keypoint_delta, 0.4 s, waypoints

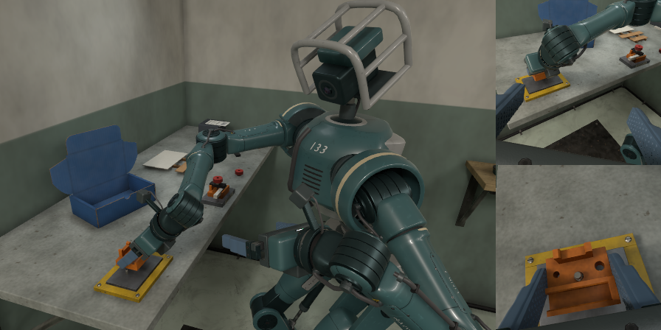R -255 524 664, -66 72 20, 28 -1 96, 64. L 29 348 503, -59 34 73, 80 14 59, 110. Base. Camera 585, 1 39 92, 100 -4 0

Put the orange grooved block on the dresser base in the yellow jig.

R501525501502499507497500491 L500500500 B500500500
